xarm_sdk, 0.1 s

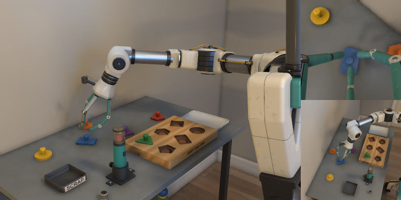R 750 40 852, 35 30 -88, 23 -95 -23, 31, tips 0 -22 199, 19 11 199, -19 11 199. Base. Camera -184 850 1425, 57 -74 -36, -80 -61 0
arm.set_servo_cartesian([750.3, 40.3, 852.1, -165.2, -23.8, 7.3])
arm.set_gripper_position(153)
arm.move_thumb(0.0, -22.4, 199.0)
arm.move_index(18.9, 10.6, 199.4)
arm.move_middle(-19.3, 10.9, 199.3)
base.move(0.0, 0.0, 0.0)

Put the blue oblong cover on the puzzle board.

arm.set_servo_cartesian([749.3, 40.4, 844.8, -165.2, -23.8, 7.3])
arm.move_thumb(0.0, -23.1, 199.0)
arm.move_index(19.0, 10.7, 199.3)
arm.move_middle(-19.9, 11.1, 199.4)
base.move(-0.1, 0.1, 0.0)
